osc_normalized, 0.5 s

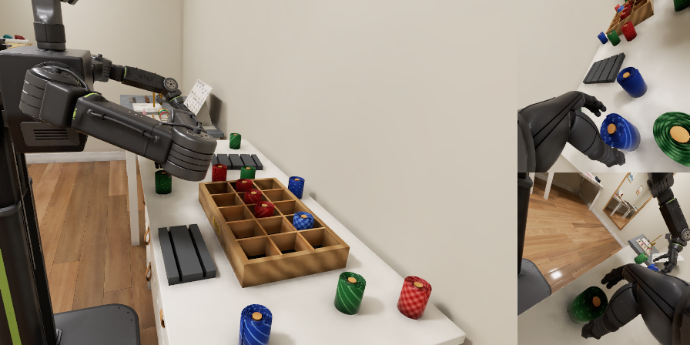R 320 21 78, -1 0 -100, -26 97 0, 69, tips 13 -2 105, 20 79 105, 6 79 105, -9 34 55, -18 33 50. L 464 486 78, 0 0 -100, -71 71 0, 68, tips 13 1 105, 20 -80 106, 5 -79 105, -8 -34 55, -18 -33 50. Base. Camera 206 -1014 488, 36 86 -36, 93 -36 9

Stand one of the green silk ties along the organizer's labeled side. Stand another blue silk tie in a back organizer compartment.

[-0.001, 0.001, -0.048, 0.000, 0.000, 0.000, -0.39, -0.003, 0.016, 0.000, -0.001, -0.015, 0.000, 0.000, -0.013, 0.000, 0.000, 0.000, 0.009, 0.001, 0.000, 0.007, 0.004, -0.001, -0.048, 0.000, 0.000, 0.000, -0.38, 0.001, -0.016, 0.001, -0.001, 0.000, 0.000, 0.000, 0.009, 0.003, 0.000, 0.000, 0.008, 0.000, 0.000, 0.000, 0.000, 0.000, 0.000]
